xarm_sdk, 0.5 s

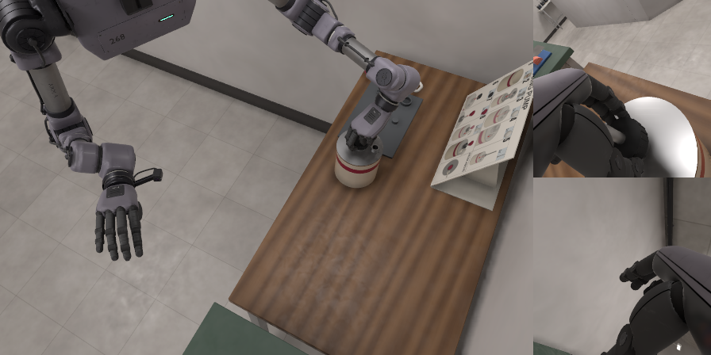R 524 -237 465, 83 -30 -46, 49 0 87, 96, tips 15 -12 123, 26 105 124, 5 106 125, -16 106 122, -40 102 103. L 398 436 169, 2 0 -100, -5 100 0, 42, tips 15 -18 124, 23 -74 125, 5 -75 125, -12 -42 56, -28 -39 51. Base. Camera 960 -143 1240, -48 22 -85, 51 86 -7
right.set_servo_cartesian([524.4, -237.4, 464.8, 117.9, 8.5, 74.7])
right.set_gripper_position(850)
right.move_thumb(15.0, -12.0, 123.1)
right.move_index(25.9, 105.4, 124.4)
right.move_middle(5.0, 106.3, 125.3)
right.move_ring(-16.1, 106.2, 121.7)
right.move_little(-39.7, 102.0, 103.2)
left.set_servo_cartesian([397.6, 435.9, 169.1, 179.9, 1.2, -177.3])
left.set_gripper_position(369)
left.move_thumb(15.1, -18.0, 124.1)
left.move_index(23.0, -74.4, 125.1)
left.move_middle(5.0, -75.1, 125.2)
left.move_ring(-11.7, -42.0, 56.3)
left.move_little(-27.6, -39.4, 51.1)
base.move(0.0, 0.0, 0.0)

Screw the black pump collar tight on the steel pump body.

right.set_servo_cartesian([524.3, -237.8, 464.8, 118.0, 8.4, 74.7])
left.set_servo_cartesian([397.9, 435.5, 168.1, 180.0, 0.5, -204.0])
left.set_gripper_position(241)
left.move_thumb(16.2, -36.8, 120.4)
left.move_index(22.0, -64.8, 123.5)
left.move_middle(5.0, -64.4, 122.2)
left.move_ring(-11.6, -42.0, 56.2)
left.move_little(-27.4, -39.5, 51.1)
base.move(0.0, 0.1, 0.0)
